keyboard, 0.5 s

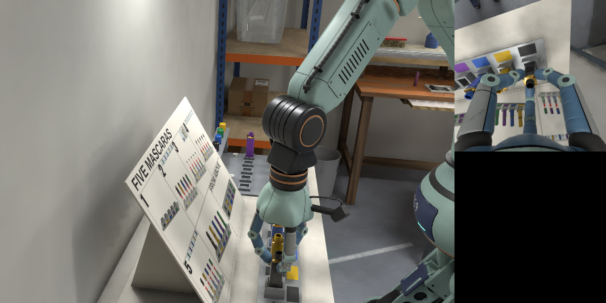R 110 482 631, 0 100 0, -78 0 -63, 19, tips 0 -18 146, 15 8 146, -16 9 146. Base. Camera 559, 2 41 91, 100 -4 0

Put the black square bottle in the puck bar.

> f2 z9 thumb 0 -22 8 index 22 16 11 middle -22 15 11
